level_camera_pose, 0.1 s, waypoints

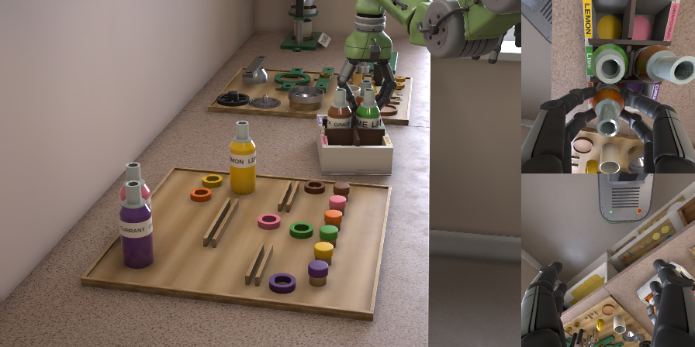R 480 372 1455, 0 100 0, -76 0 -65, 126, tips 18 -74 147, 18 74 147, -18 74 147, -18 -74 147. L 215 492 1491, -1 100 -1, -100 -1 1, 32, tips 19 24 147, 18 -25 147, -18 -24 146, -18 23 146. Base. Camera 591, 0 40 92, 100 0 0
R620593614500600500424500435126t500500500i500500500m500500500r500500500 L554623623499600499400499501032t500500500i500500500m500500500r500500500 B500500500

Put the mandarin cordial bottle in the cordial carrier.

L554608623500600500400500501046t500506500i500495500m500492500r500508500
